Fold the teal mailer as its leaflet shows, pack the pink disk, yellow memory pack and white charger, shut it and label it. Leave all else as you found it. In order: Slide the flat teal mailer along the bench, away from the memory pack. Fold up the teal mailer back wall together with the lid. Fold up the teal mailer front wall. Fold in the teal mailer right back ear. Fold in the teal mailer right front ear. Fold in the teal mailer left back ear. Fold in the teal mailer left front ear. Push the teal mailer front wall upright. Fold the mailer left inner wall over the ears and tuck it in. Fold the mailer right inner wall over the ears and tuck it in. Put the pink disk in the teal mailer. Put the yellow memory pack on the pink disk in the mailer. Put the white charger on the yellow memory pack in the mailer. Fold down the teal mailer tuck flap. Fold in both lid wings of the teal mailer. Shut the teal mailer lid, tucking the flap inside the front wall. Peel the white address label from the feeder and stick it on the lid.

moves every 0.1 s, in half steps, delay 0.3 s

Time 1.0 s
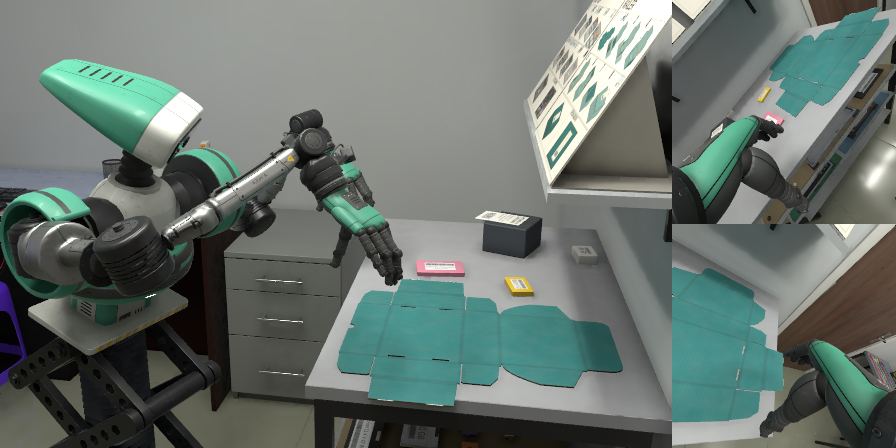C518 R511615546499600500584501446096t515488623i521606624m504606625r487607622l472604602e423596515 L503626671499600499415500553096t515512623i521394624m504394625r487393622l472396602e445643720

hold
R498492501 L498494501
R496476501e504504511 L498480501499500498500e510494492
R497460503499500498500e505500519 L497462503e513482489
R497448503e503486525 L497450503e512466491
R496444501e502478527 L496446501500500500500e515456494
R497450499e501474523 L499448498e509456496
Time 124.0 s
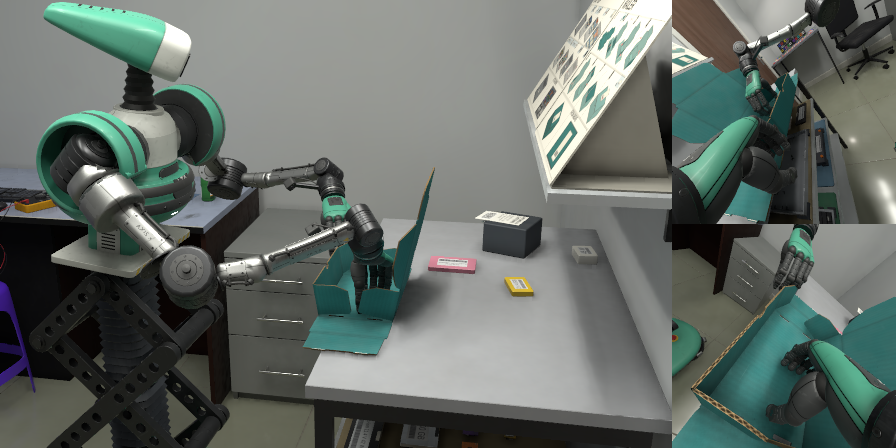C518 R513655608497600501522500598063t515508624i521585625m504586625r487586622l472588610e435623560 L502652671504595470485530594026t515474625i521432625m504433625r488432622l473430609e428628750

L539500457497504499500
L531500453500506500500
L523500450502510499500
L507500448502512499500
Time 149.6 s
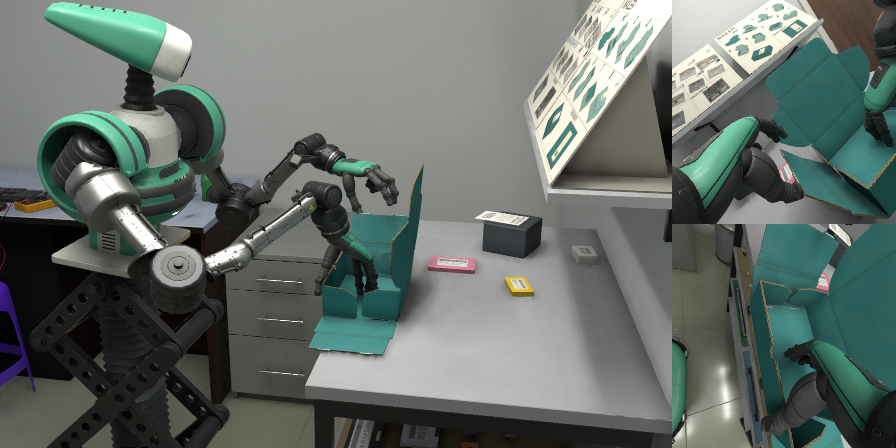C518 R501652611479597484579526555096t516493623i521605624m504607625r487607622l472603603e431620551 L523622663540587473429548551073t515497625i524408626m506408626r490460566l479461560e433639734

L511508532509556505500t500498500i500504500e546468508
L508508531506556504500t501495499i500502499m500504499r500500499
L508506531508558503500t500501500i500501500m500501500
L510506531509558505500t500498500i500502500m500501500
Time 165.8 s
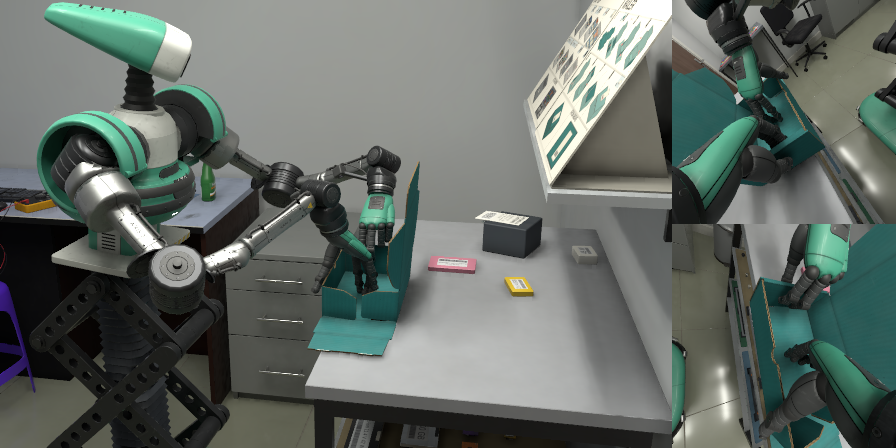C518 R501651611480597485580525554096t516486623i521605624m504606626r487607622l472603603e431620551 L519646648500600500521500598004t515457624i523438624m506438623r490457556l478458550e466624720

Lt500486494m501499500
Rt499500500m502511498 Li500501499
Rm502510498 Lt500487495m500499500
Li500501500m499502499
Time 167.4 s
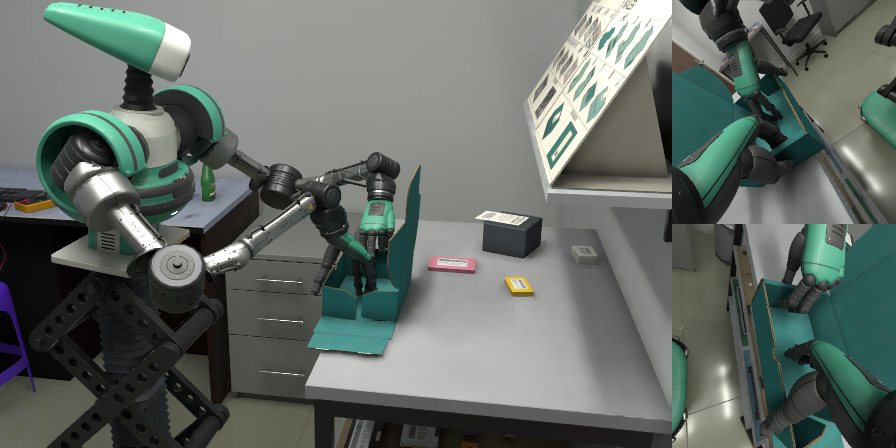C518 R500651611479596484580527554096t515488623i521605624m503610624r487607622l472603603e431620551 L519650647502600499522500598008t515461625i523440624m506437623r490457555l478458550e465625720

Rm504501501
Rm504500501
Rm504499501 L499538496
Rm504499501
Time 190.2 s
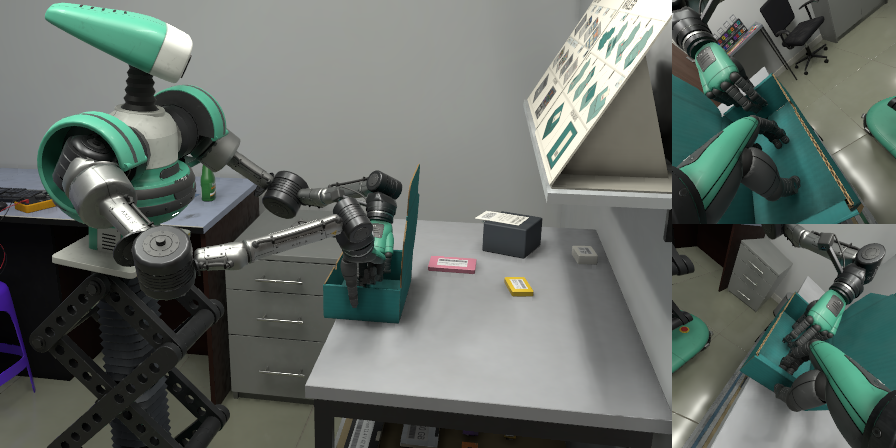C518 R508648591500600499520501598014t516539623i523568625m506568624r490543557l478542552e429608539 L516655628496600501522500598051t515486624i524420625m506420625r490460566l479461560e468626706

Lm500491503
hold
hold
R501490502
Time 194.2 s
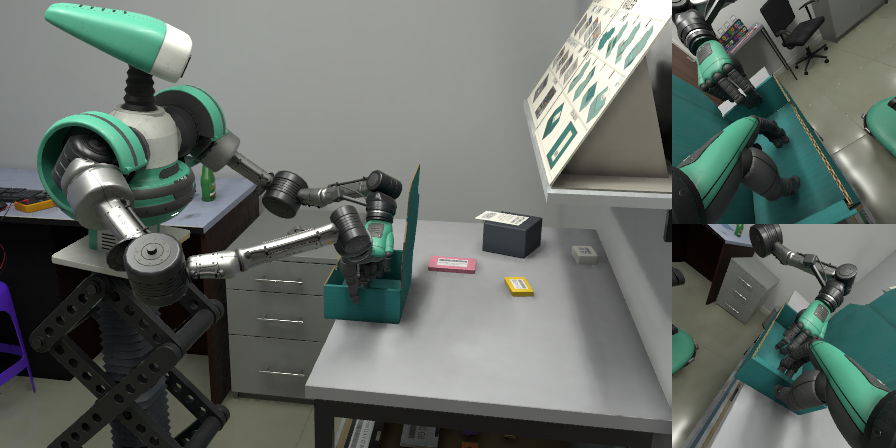C518 R508645592503599513520487597016t515535625i523566624m506566624r489544556l478542551e426611538 L516655628496600501522500598053t515486624i524419625m506418626r490460566l479461560e468626706

R503512512459500510500t500502498e536468520 Lm501489502
R503514512452500510500t501504498i499504500m500504500
R504516509451500511500 Lm501490501
R503520507461500509500t501502500i501501501m500503502r501497510l501497508
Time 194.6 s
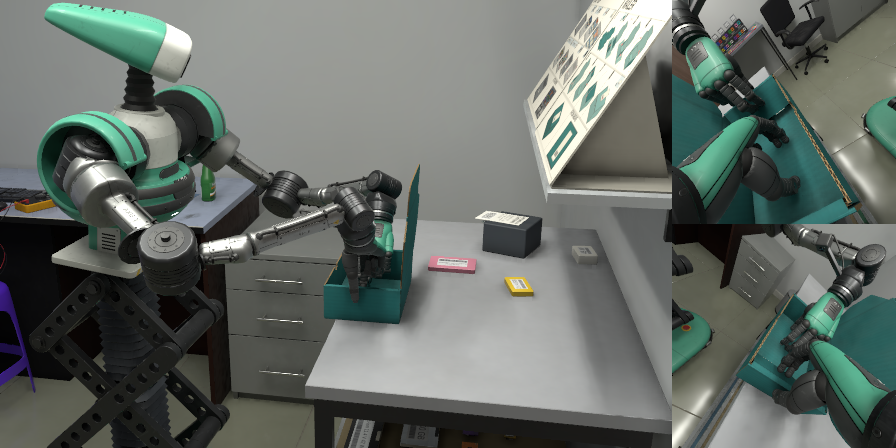C518 R508646593498599488520513597028t514529624i523572625m506572624r489544556l478542551e433605541 L516655628496600501522500598053t515486624i524419625m506418626r490460566l479461560e468626706

R501524504474500506500t501501500i501498501
R500528500486500503500t501501500l501498507 Lm501491502
R499528498t501507499i500501500m500499500
R499522498496500501500t501515496i500499499m500495498r500500499l500500499 Lm501492502
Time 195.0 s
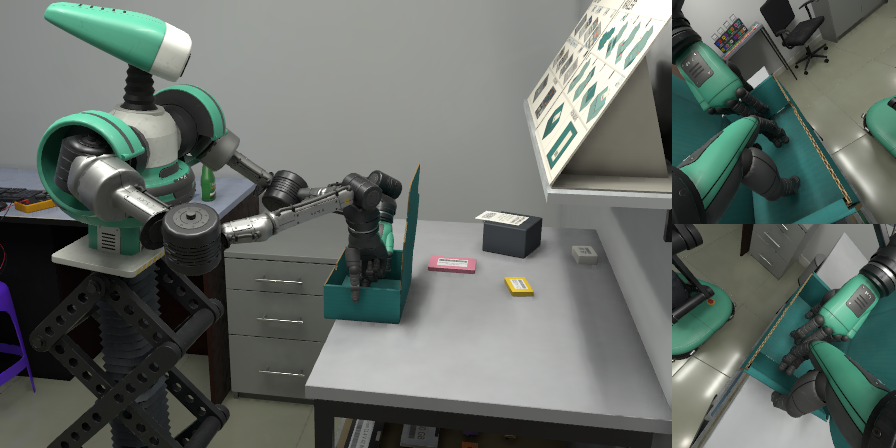C518 R509648594493592461518539590035t514525625i523574625m506576625r490541563l478539557e440601548 L516655628496600501522500598053t515486624i524419625m506417625r490460566l479461560e468626706

Rt502522494i500496499m500492497r500500497l501500497
Rt502527492i499491498m500490497
Rt503529490i499489498m500490497r500500497l501501497 Lm501492502
Ri499489498m500489497r500500497
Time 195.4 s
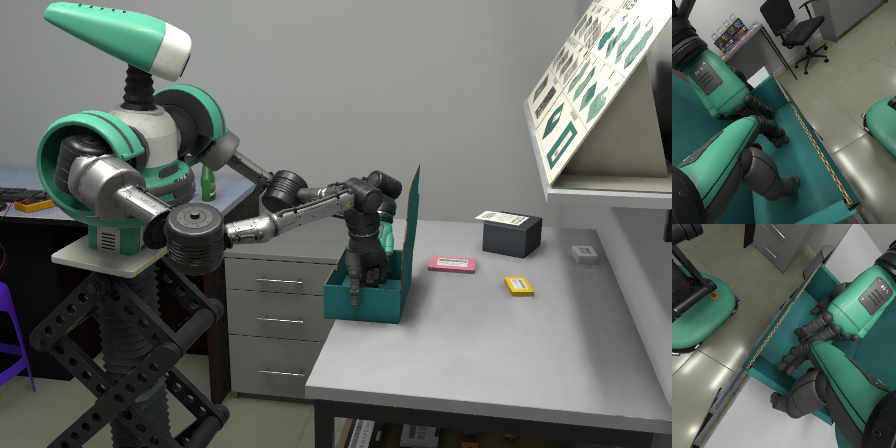C518 R509650594493591459518542589032t515526624i523573625m506574625r490541565l479539559e441601548 L516655628496600501522500598053t515486624i524419625m506418625r490460566l479461560e468626706

Rt503531488i499488497m500488496l500500498 Lm501492503
R501512502t503531487r499500497l500500498
R500512500t503531487l500500498 Lm501492503
R500510500r500501497l500501498
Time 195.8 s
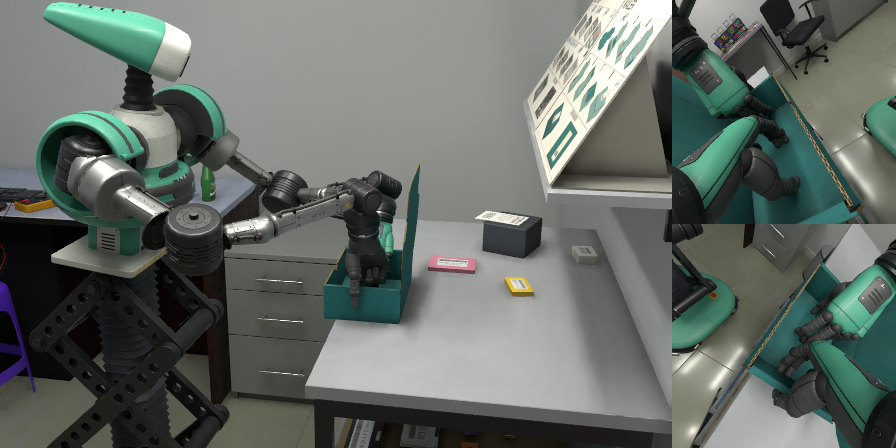C518 R509650593493591460519541589023t515531623i523568625m506570624r491540561l479540555e440601548 L516655628496600501522500598052t515486624i524419625m506419625r490460566l479461560e468626706

R500510500t503528488l500501498 Lm501492502
R500510500t503527489r500501498
R498508501i499491497l500501499
R500508500r499501499l500501499 Lm501493502
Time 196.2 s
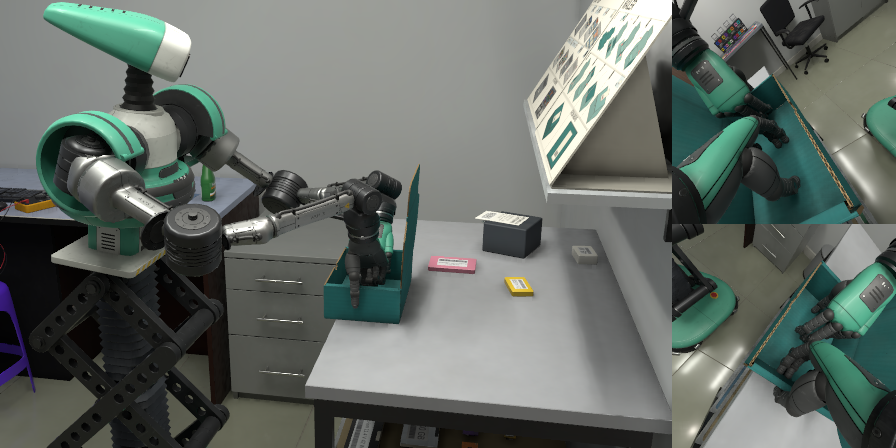C518 R508650592493591459519541589017t515535622i523566624m506567623r490541558l479540552e440601547 L516655628496600501522500598052t515486624i524419625m506419625r490460566l479461560e468626706

R499508498t503524490
R499508498t503526489i499488497m500489497r500501499
Rr500501499
Rt503525489i498488497
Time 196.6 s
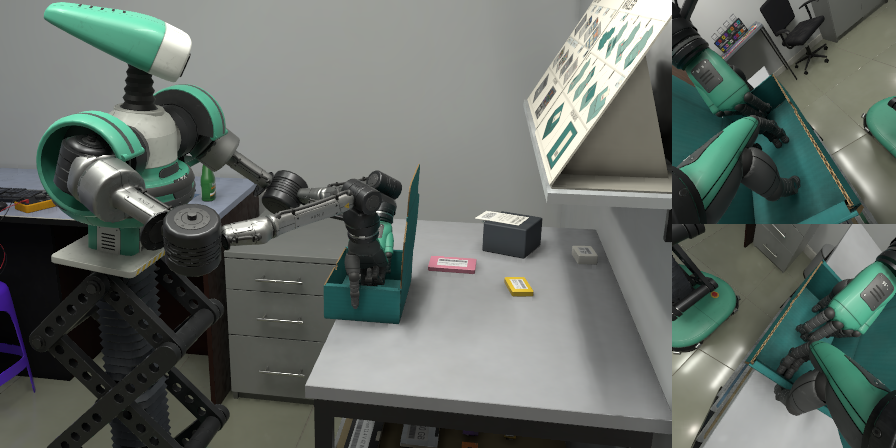C518 R508650591493591459518541589013t515538622i523565623m506566623r490542557l478542551e440601547 L516655628496600501522500598052t515486624i524419625m506419625r490460566l479461560e468626706

Rt503525489i498490497m499492498
Rt503526488 Lm500494502
hold
R500504500503500501500t502523490i500492497m500494498
R501496502508500499500t502520492i500493498m500495498
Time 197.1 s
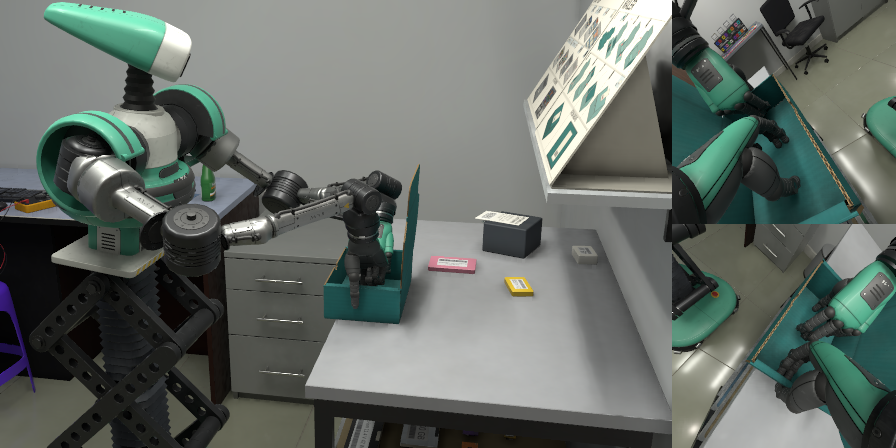C518 R508650591493591459518542589007t515540622i522561623m506562623r490543556l478542551e439601547 L516655628496600501522500598052t515486624i524419625m506419625r490460566l479461560e468626706

R501490502518500497500t502517493i500494498m500496498
R501484502528500495500t501515494i499494498
R499486498540500493500t501514495m500497499 Lm501493503
R498494494552500490500t501515494i499493498m500496499
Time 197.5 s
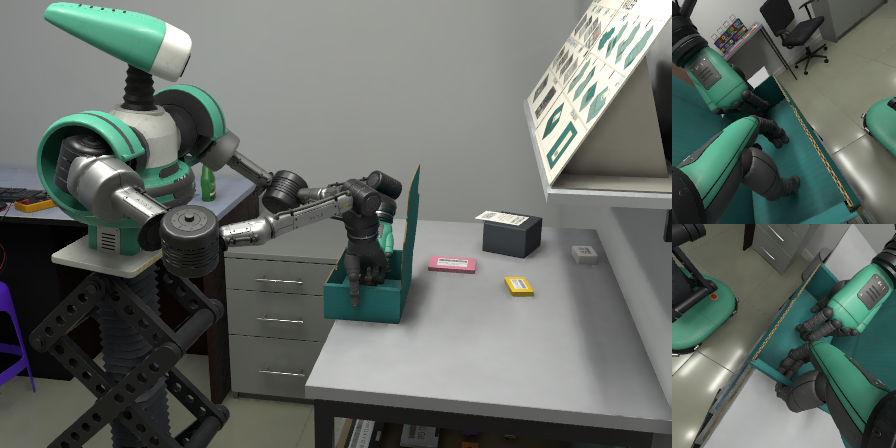C518 R508649591493593464519536591006t515541622i523562624m506562623r490543556l478542551e437602545 L516655628496600501522500598052t515486624i524419625m506420625r490460566l479461560e468626706

R500500494544500491500m500497500 Lm501492503
Rt501516494
hold
Lm500491503
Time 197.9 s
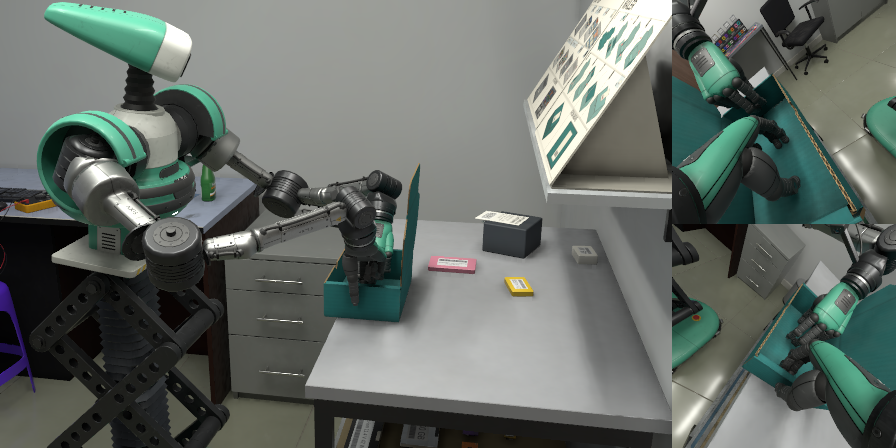C518 R508648591499600495520505598005t515541623i523561623m506561623r490543556l478542551e429608540 L516655628496600501522500598051t515486624i524419625m507421625r490460566l479461560e468626706

Rm500497499
R501502502t501514495i500495499
R501508502t501513495m500498499
R501514502t500512496i500496499 Lm500490502
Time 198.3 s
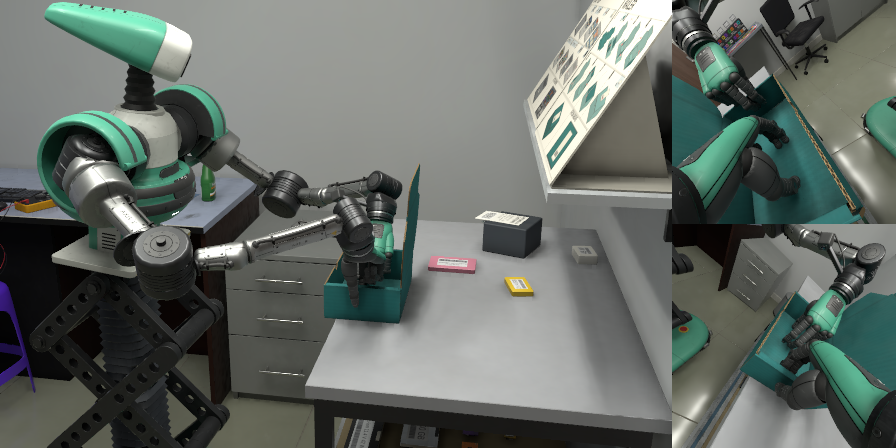C518 R508648591500600499520501598005t515541623i523560624m506561624r490543556l478542551e429608539 L516655628496600501522500598052t515486624i524419625m506420625r490460566l479461560e468626706

R501518502i499496499m500499500
R501522502501500502500t500511496
R501528502i499497499e497504499
R501528502 Lm501491502
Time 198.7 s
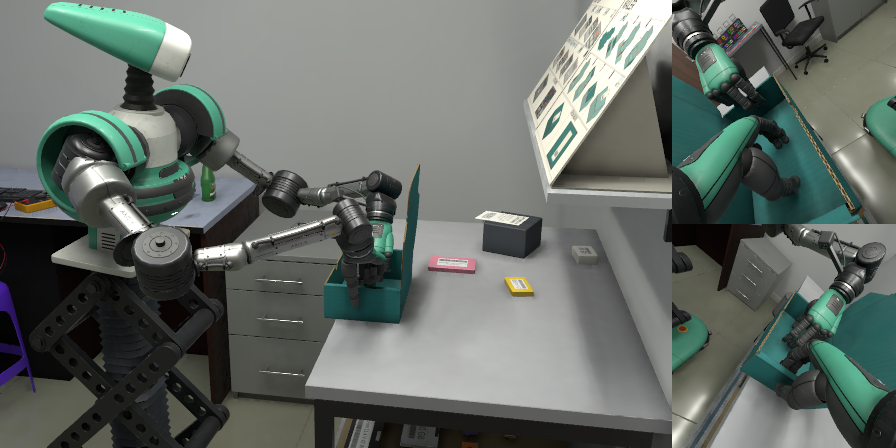C518 R508649591501600500520500598005t515540623i523560624m506561623r490543556l478542551e429608539 L516655628496600501522500598052t515486624i524419625m506420625r490460566l479461560e468626706

R500532500
R500538500t502513496i500499500m500499499 Lm502490502
R500542500
R499542498
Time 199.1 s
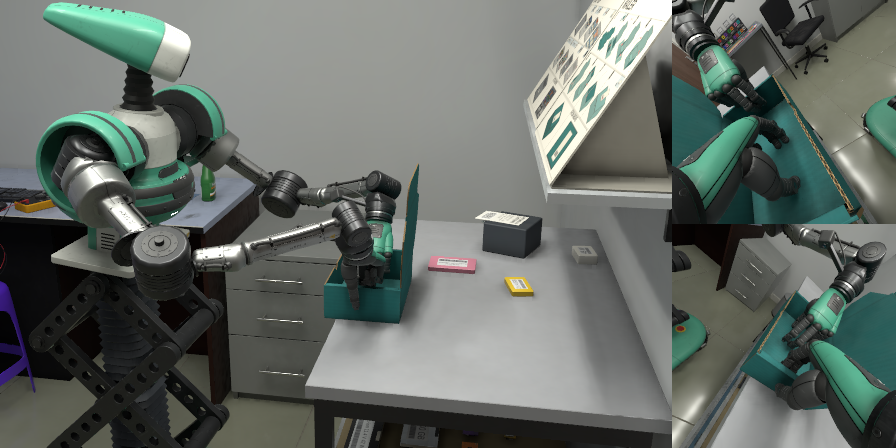C518 R508650591502600501520499598006t514539624i523559624m506561624r490543555l478542551e429608539 L516655628497600501522500598052t515486624i524419625m505420625r490460566l479461560e468626706

Rt502514495
hold
Lm502494502
Li500501500m502494502
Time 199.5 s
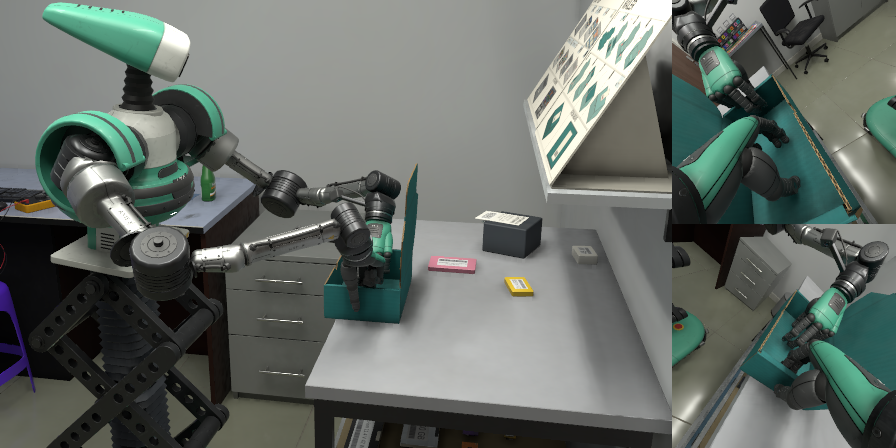C518 R509650592504600500520499598006t515538624i523559624m506560623r490543554l478542551e428609539 L515655628497600501522500598053t515486624i524419625m506417625r490460566l479461560e468626706

R497534499 L504512500t500494500i500506500m500506500
R497524499 L506510500503498503500t500490500i500511500m499512500
R497512499 L506496500t500494500i500505500
R498502501 L508476503t500497500i500505500m499512500
